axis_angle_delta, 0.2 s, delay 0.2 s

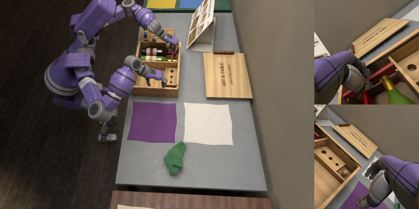R 489 -300 184, 0 0 -100, 100 0 0, 59, tips 15 9 124, 21 84 125, 4 84 125, -12 85 122. L 632 32 98, 6 -2 -100, -98 19 -6, 3, tips 16 -38 124, 24 -55 125, 7 -56 125, -11 -43 55. Base. Camera 452 -1133 1202, 2 56 -83, 99 -10 -4

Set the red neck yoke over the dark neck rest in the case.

right position: 0.0 0.0 0.0; gripper: 6.0; thumb: 0.0 0.0 0.0; index: 0.0 -0.1 0.0; middle: 0.0 0.0 0.0; ring: 0.0 -0.1 0.0
left position: 0.0 -0.1 -0.7; rotation: -0.22 -0.98 -0.02 2.1; gripper: 0.0; thumb: 0.4 -2.0 -0.8; index: -0.3 1.1 -0.5; middle: -0.1 1.0 -0.5; ring: 0.0 0.0 0.0
base: 0.0 0.0 0.0
